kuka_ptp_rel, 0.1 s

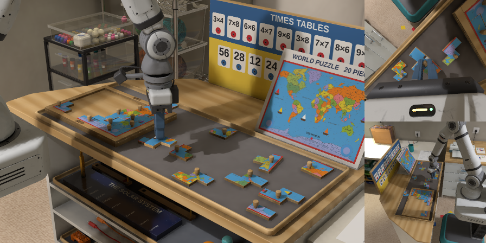R joints 28 28 130 0 23 7, 409 -188 83, 0 0 -100, 58 82 0, 11. Torso joints 506. Base. Camera -355 -1034 667, 63 64 -44, 71 -71 0

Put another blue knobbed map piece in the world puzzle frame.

PTP_REL {A1 -3.30, A2 -1.29, A3 1.01, A4 -0.17, A5 0.20, A6 3.73}
GRIP(6.4)
